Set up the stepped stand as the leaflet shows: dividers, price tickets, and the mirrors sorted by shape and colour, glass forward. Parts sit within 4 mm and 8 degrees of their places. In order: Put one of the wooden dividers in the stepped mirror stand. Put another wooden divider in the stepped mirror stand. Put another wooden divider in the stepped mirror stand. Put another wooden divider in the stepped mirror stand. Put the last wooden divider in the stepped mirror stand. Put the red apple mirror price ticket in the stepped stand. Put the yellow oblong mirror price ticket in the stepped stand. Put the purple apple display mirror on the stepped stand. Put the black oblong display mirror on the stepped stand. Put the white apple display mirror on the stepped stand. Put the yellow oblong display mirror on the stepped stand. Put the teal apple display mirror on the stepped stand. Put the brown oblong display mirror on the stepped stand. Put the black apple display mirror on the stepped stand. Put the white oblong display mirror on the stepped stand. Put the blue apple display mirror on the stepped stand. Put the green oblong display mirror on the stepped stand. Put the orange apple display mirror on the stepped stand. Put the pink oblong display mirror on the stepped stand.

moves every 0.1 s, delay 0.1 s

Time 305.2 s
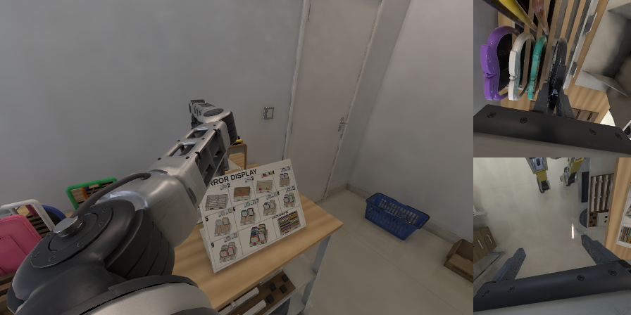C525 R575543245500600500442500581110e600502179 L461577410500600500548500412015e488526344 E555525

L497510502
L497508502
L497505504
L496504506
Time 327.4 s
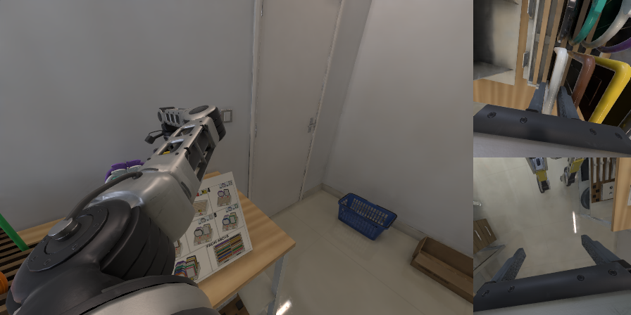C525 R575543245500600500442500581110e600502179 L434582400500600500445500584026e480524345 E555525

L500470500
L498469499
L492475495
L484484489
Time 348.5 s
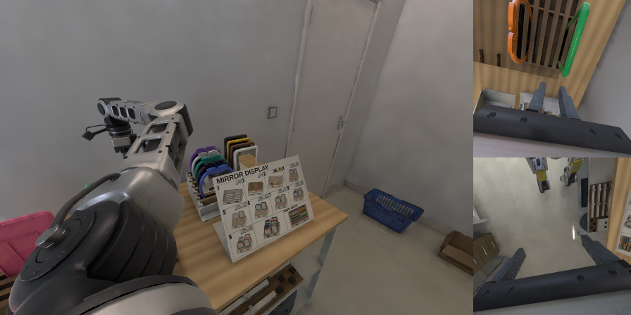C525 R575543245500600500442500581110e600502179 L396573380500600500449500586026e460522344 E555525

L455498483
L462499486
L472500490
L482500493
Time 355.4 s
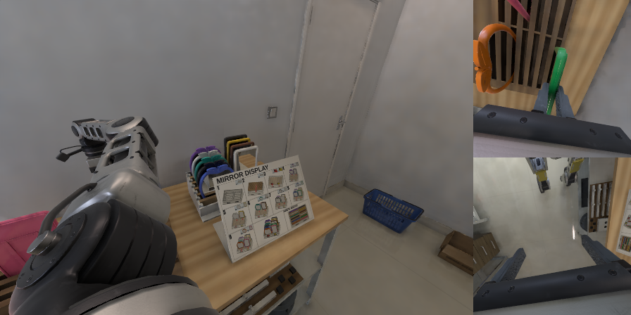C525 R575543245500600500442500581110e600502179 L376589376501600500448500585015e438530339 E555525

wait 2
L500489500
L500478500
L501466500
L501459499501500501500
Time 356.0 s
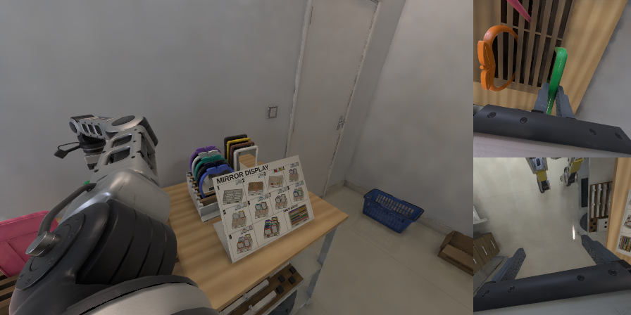C525 R575543245500600500442500581110e600502179 L376585376501600500448500585015e438529339 E555525

L502453497502500502500
L504449494503500502500
L505448493504500503500
L504448492504500503500
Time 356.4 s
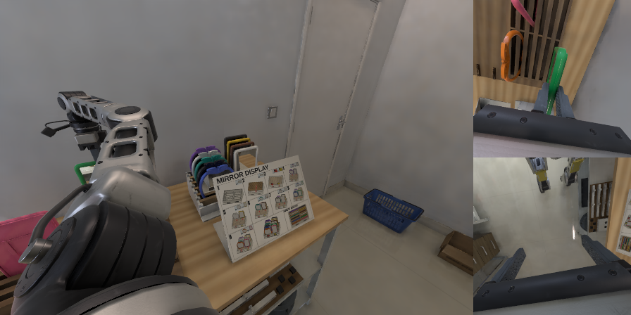C525 R575543245500600500442500581110e600502179 L377565374499600503448497585015e441523339 E555525

L504448492504500503500
L506450492504500502500
L512456492502500501500e509473492
L518464493499500500500e512473492
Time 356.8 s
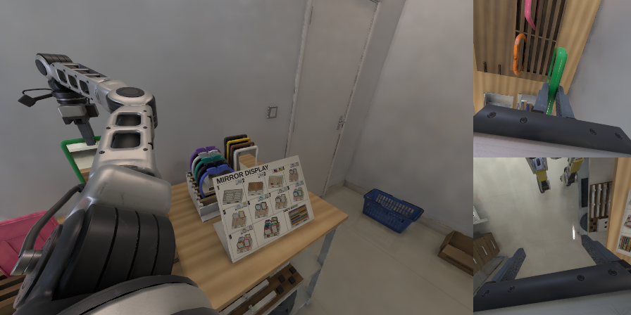C525 R575543245500600500442500581110e600502179 L380543371495599509448489585015e444513337 E555525

L527472493496500498500e516476495
L533478493493500496500e519479495
L530484494493500496500e517483495
L523488496495500497500e512487495
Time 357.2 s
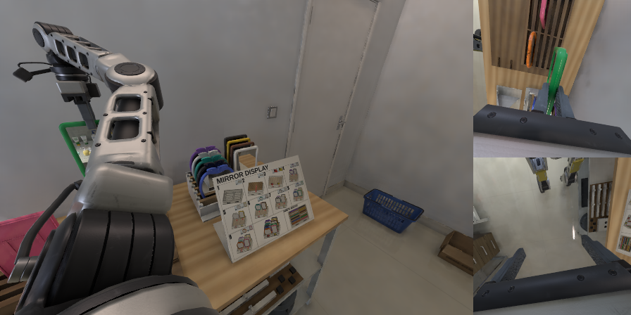C525 R575543245500600500441500581110e600502179 L390530368497600504448495585015e451503334 E555525

L512493498
hold
L500500500
hold
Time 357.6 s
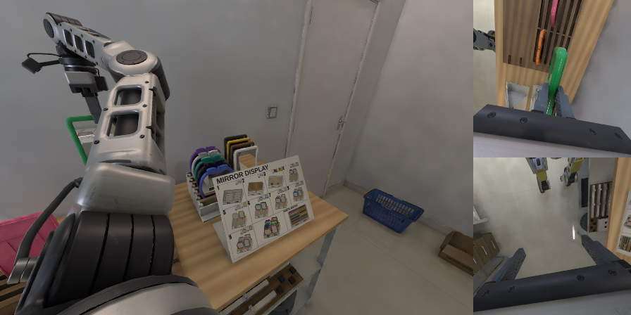C525 R575543245500600500442500581110e600502179 L396527367500600500448500585015e454499333 E555525

B501500499
B508500495
B520500488
B535499480
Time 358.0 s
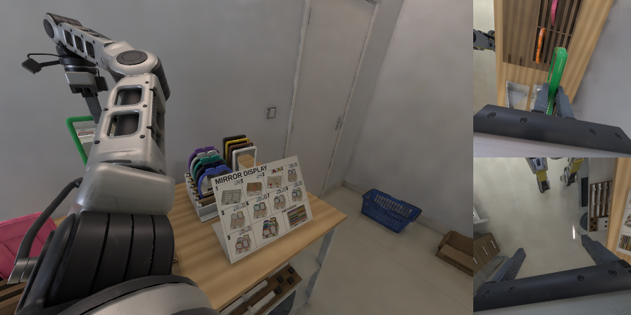C525 R575543245500600500442500581110e600502179 L396527367500600500448500585015e454499333 E555525

L504499502 B547499472
L504499502 B556498466
B560498464
B561498464
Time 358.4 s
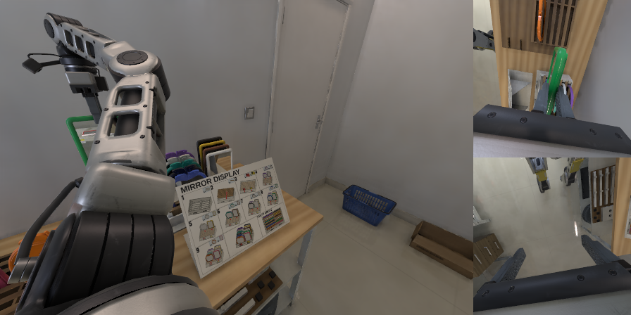C525 R575543245500600500442500581110e598502178 L397527367500600500448500585015e450499331 E555525

B557498466
R500500499 B549499470
B538499476
B525499484
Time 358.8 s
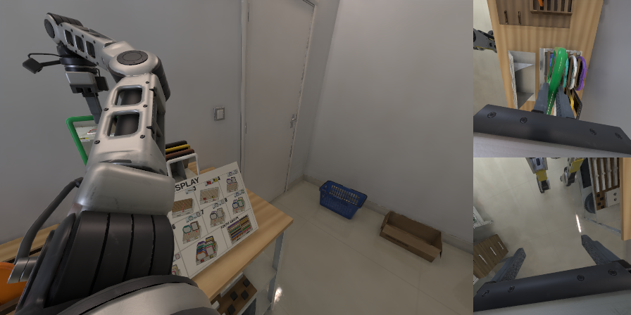C525 R575544245500600500442500581110e598502178 L396527367500600500448500585015e451499331 E555525

L497500497 B511500493
R498499499
hold
L499499500
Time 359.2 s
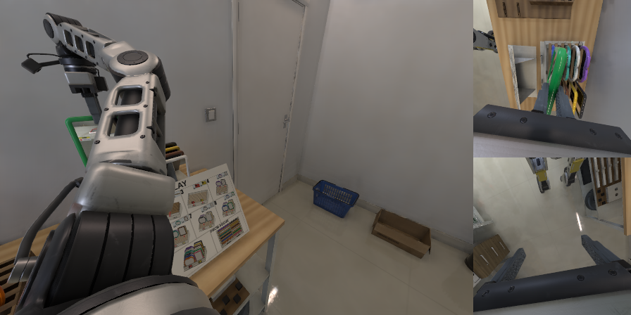C525 R575543245500600500441500581110e601502179 L396527367500600500448500585015e455499334 E555525

hold
hold
hold
hold
L508500506
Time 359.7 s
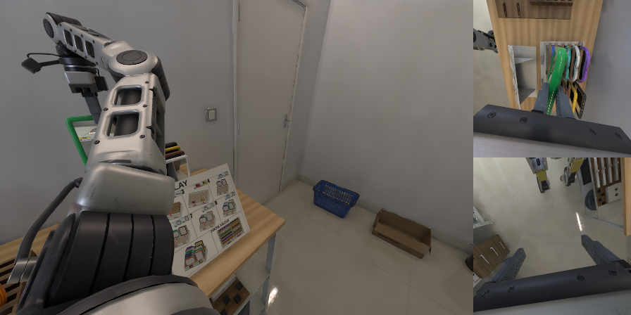C525 R575543245500600500442500581110e600502179 L396527367500600500448500585015e454499333 E555525

L518501513e512495500
L529502520e519491498
L537502524500499500500e522494500
L542503527500495500500e523497501
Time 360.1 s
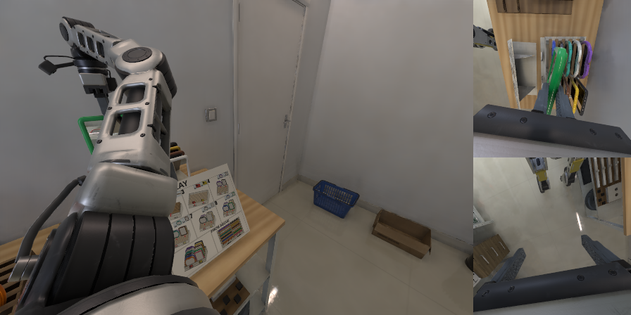C525 R575543245500600500442500581110e600502179 L403528372500600500448500585015e459497333 E555525

L543504528500492500500e521501503
L541506529500490500500
L537509530500490499500
L528516526501492499500
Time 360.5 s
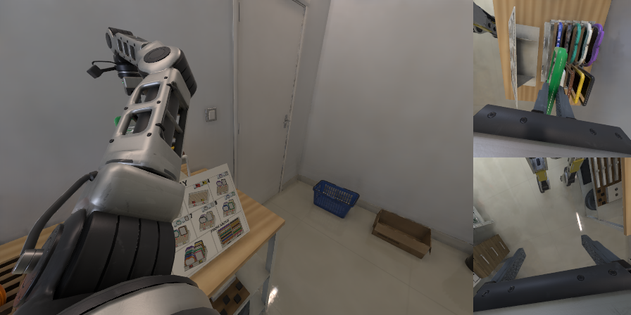C525 R575543245500600500442500581110e600502179 L421530384499600499439500580015e468498335 E555525

L520525521501495500500
L514536517500497500500
L511544515
L507548511500499500500
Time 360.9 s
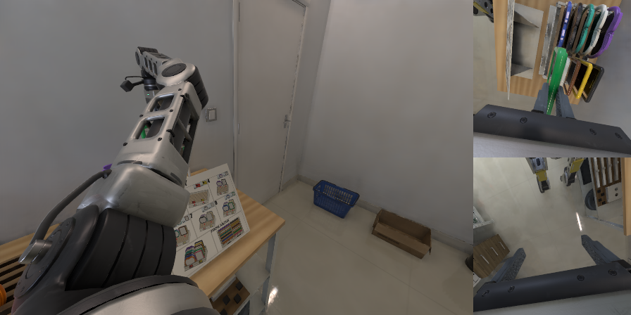C525 R575543245500600500442500581110e600502179 L431540394500600500433500574015e473505339 E555525

L505547507
L503541504
L502533503
L501524502
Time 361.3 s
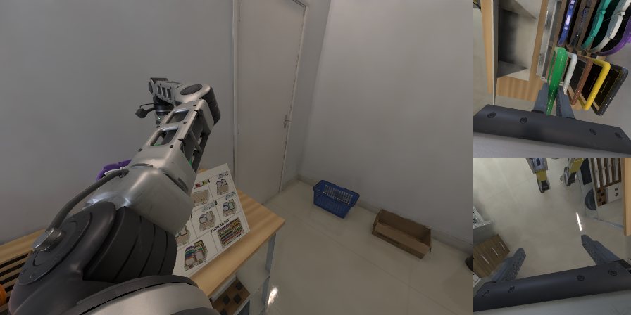C525 R575543245500600500442500581110e600502179 L433560398500600500432500573015e478514342 E555525

L500516501
L500507501
L500502500
hold
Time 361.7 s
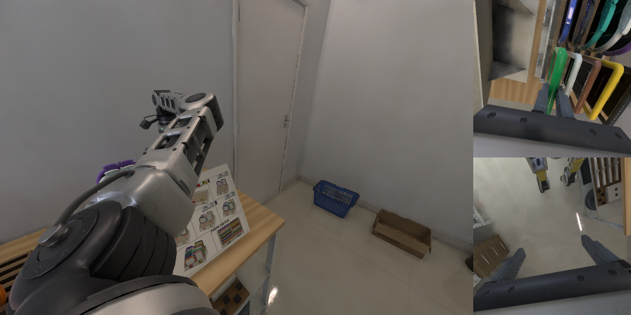C525 R575543245500600500442500581110e600502179 L433568399500600500432500573015e479517343 E555525

hold
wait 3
L501504503
L502508505
L501510505
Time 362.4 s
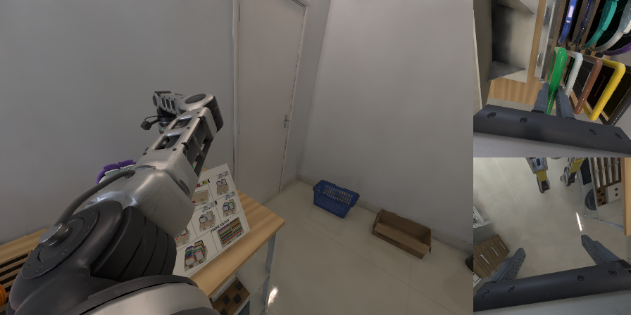C525 R575543245500600500442500581110e600502179 L433569399500600500432500573015e479518344 E555525

L499508504
L496506504
L495505505
L497507504
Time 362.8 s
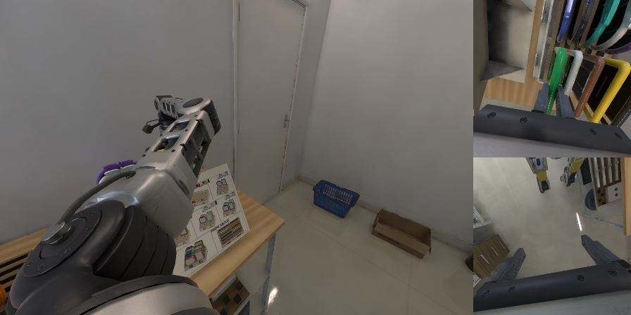C525 R575543245500600500442500581110e600502179 L433573401500600500432500573015e478520344 E555525

L499509501
L500514499501500500500
L501518499
L501519499
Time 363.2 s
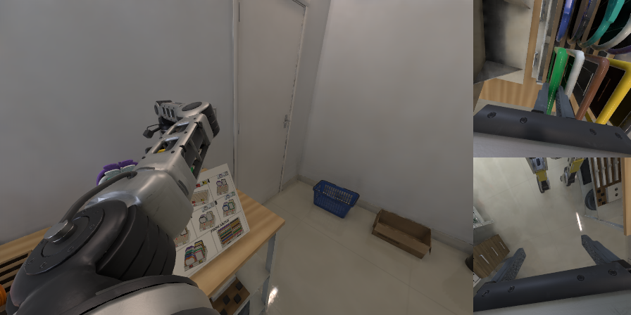C525 R575543245500600500442500581110e600502179 L432578402500600500432500574015e477522345 E555525

L501517499
L501513499
L501509499
hold
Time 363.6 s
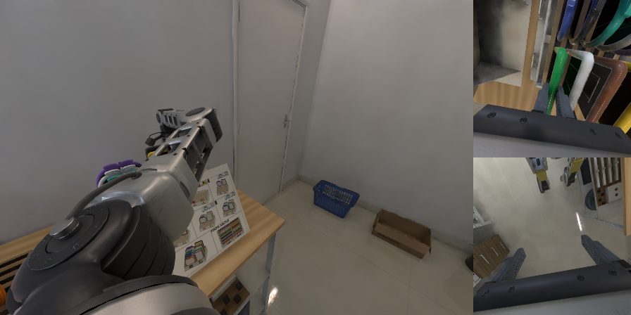C525 R575543245500600500442500581110e600502179 L433585401500600500432500574015e478525346 E555525

hold
hold
L500502501499500500511
hold
L500502500
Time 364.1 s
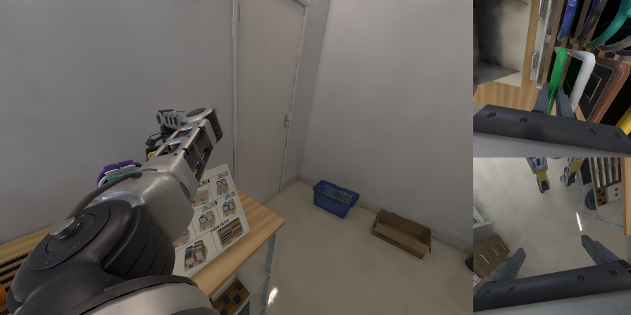C525 R575543245500600500442500581110e600502179 L433585401500600500432500574019e478526346 E555525

hold
hold
hold
hold
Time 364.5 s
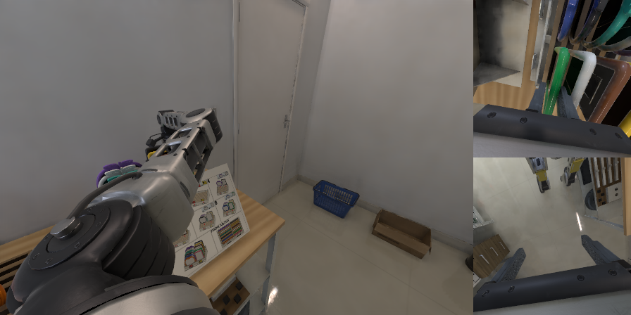C525 R575543245500600500442500581110e600502179 L433586401500600500432500573026e478526346 E555525

hold
hold
L500490500
L500480500
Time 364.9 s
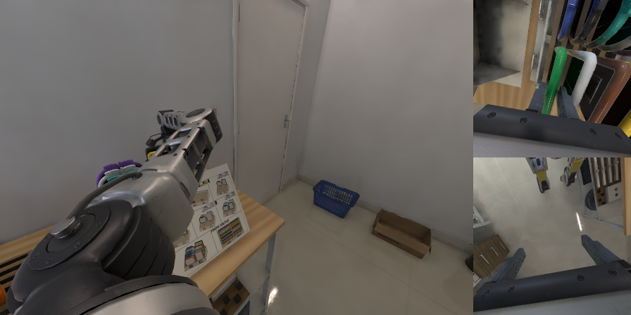C525 R575543245500600500442500581110e600502179 L433586401500600500432500574026e478526346 E555525

L500472500
L500470498
L499475493
L498483486
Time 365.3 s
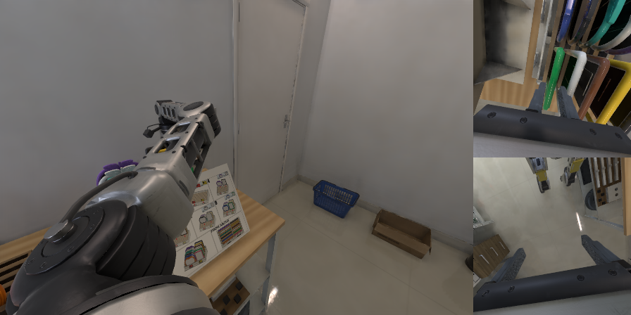C525 R575543245500600500442500581110e600502179 L433575401500600500432500573026e477521345 E555525

L497494476
L496501469
L495503471500500500500
L496503477
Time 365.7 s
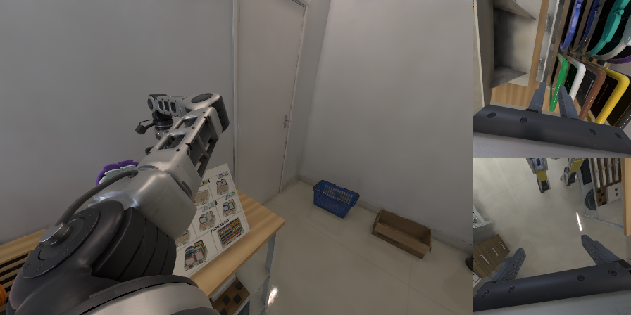C525 R575543245500600500442500581110e600502179 L431571392500600500432500573026e484517343 E555525

L498502487
hold
hold
hold
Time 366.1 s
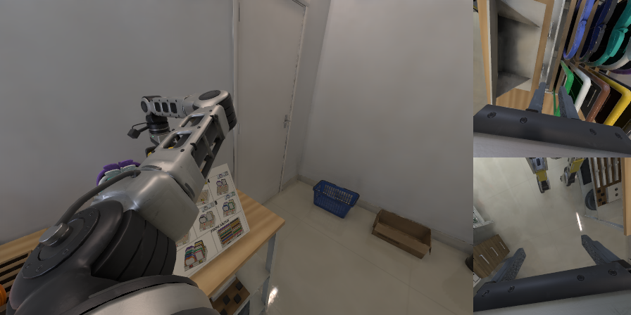C525 R575543245500600500442500581110e600502179 L430572385500600500432500574026e488516341 E555525

B499500501
B498500506
B496500517
B492500530
